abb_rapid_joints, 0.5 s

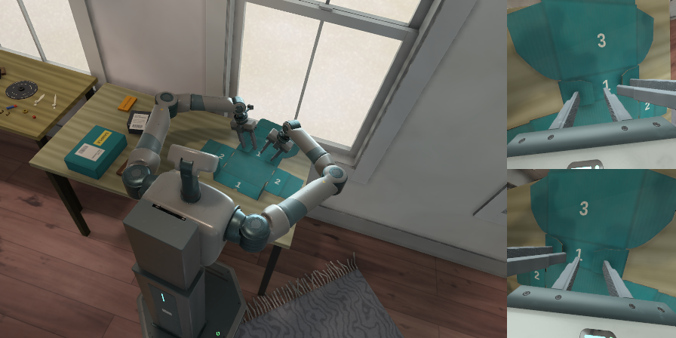R joints 88 31 -90 87 99 -72 56, 687 -74 814, 1 34 -94, -4 -94 -34, 56. L joints 93 23 -98 81 105 -67 52, 694 34 814, -1 -35 -94, -4 -94 35, 58. Torso joints 569. Base. Camera -504 -365 2178, 61 18 -77, 40 -91 11
T_ROB_R: MoveAbsJ [87.8,30.7,-89.8,86.6,98.9,-71.5,56.2], vmax, fine, tool0;
T_ROB_R: g_MoveTo 56.1;
T_ROB_L: MoveAbsJ [93.1,23.4,-98.4,81.3,105.4,-66.9,52.2], vmax, fine, tool0;
T_ROB_L: g_MoveTo 58.3;
Set_torso [569.4];
Set_base [0.0,0.0,0.0];

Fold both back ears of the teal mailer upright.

T_ROB_R: MoveAbsJ [94.0,37.4,-92.1,98.0,97.3,-80.1,62.4], vmax, fine, tool0;
T_ROB_R: g_MoveTo 92.1;
T_ROB_L: MoveAbsJ [100.6,29.6,-102.1,93.1,103.1,-74.1,58.9], vmax, fine, tool0;
T_ROB_L: g_MoveTo 92.4;
Set_base [0.2,0.1,0.0];
